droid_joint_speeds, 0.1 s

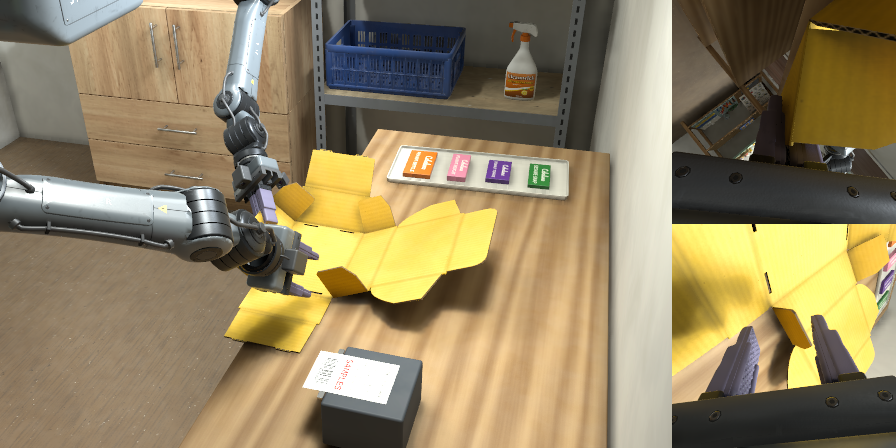R joints 36 51 -71 97 -33 0 118, 447 -119 86, 21 69 -69, 1 71 71, 50. L joints 26 53 -105 104 30 1 -20, 296 93 38, 50 -75 -44, 66 0 75, 7. Torso joints 559. Base. Camera 806 -1051 784, -26 81 -52, 95 30 -2

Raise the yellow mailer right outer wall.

[-0.20, 0.50, 0.00, 0.23, -0.08, 0.23, -0.12, 0.68, 0.00, 0.00, 0.00, 0.00, 0.00, 0.00, 0.00, 1.00, 0.000, 0.000, 0.000, 0.00]
